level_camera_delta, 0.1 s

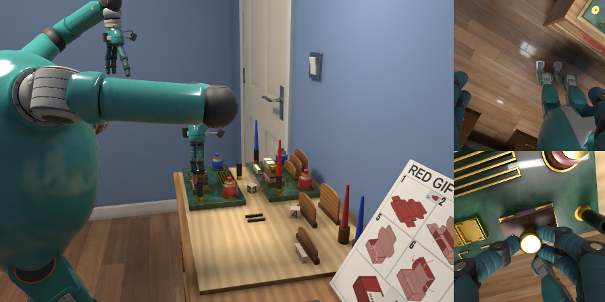R -97 405 1084, -1 100 -2, -5 -2 -100, 16, tips 0 -17 145, 12 16 146, -12 15 146. L -392 124 1352, 0 100 -1, 62 -1 -78, 126, tips 0 75 145, 12 -74 147, -12 -74 147. Base. Camera 507, -1 31 95, 100 3 0

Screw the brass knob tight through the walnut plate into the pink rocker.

R500505500500500500485t500510496i500493498m500493497 L500500500 B500500500
